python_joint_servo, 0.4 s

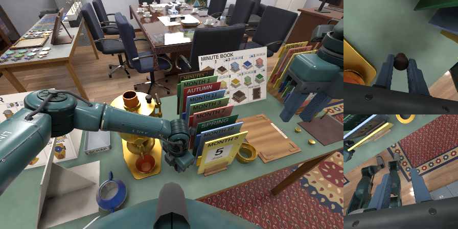R joints 101 65 -73 124 -71 109 -118, 341 -259 382, 0 0 -100, 1 -100 0, 32. L joints 77 8 -111 88 -104 67 -145, 395 -21 52, 1 -1 -100, -77 -63 0, 23. Torso joints 479. Base. Head 0 45. Camera 111 0 610, 71 0 -70, 0 -100 0
right.servo_j([1.755, 1.134, -1.282, 2.162, -1.236, 1.897, -2.053])
right.gripper.move(0.032)
left.servo_j([1.345, 0.143, -1.931, 1.545, -1.815, 1.171, -2.531])
left.gripper.move(0.023)
torso.move(0.479)
base.move(0.000, 0.000, 0.000)
head.move(0.000, 0.780)

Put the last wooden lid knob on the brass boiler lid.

left.servo_j([1.404, 0.164, -1.894, 1.605, -1.769, 1.222, -2.520])
left.gripper.move(0.000)
head.move(0.003, 0.780)
